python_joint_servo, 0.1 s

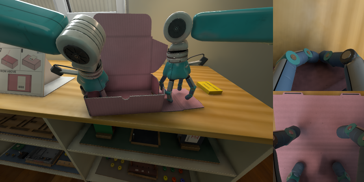R joints 69 33 -66 87 67 -97 -75, 487 -147 20, 2 -17 -99, -77 62 -12, 69, tips 0 -42 123, 41 0 123, 0 41 123, -41 0 123. L joints 77 38 -87 109 44 -91 -38, 489 149 30, 52 24 -82, 50 69 52, 24, tips 0 10 121, 8 0 121, 0 -27 122, -20 0 121. Torso joints 350. Base. Head 0 31. Camera 166 0 224, 86 0 -51, 0 -100 0
right.servo_j([1.210, 0.569, -1.149, 1.524, 1.176, -1.701, -1.315])
right.gripper.move(0.069)
right.move_thumb(0.000, -0.042, 0.123)
right.move_index(0.041, 0.000, 0.123)
right.move_middle(0.000, 0.041, 0.123)
right.move_ring(-0.041, 0.000, 0.123)
left.servo_j([1.351, 0.656, -1.517, 1.907, 0.760, -1.585, -0.658])
left.gripper.move(0.024)
left.move_thumb(0.000, 0.010, 0.121)
left.move_index(0.008, 0.000, 0.121)
left.move_middle(0.000, -0.027, 0.122)
left.move_ring(-0.020, 0.000, 0.121)
torso.move(0.350)
base.move(0.000, 0.000, 0.000)
head.move(-0.002, 0.541)

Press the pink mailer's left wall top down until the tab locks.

right.servo_j([1.204, 0.549, -1.172, 1.492, 1.163, -1.696, -1.323])
right.gripper.move(0.084)
right.move_index(0.042, 0.000, 0.123)
right.move_middle(0.000, 0.055, 0.124)
right.move_ring(-0.059, 0.000, 0.124)
left.servo_j([1.334, 0.626, -1.547, 1.879, 0.705, -1.595, -0.622])
left.gripper.move(0.026)
left.move_thumb(0.000, 0.011, 0.121)
left.move_index(0.009, 0.000, 0.121)
left.move_middle(0.000, -0.028, 0.122)
left.move_ring(-0.018, 0.000, 0.121)
head.move(0.000, 0.540)
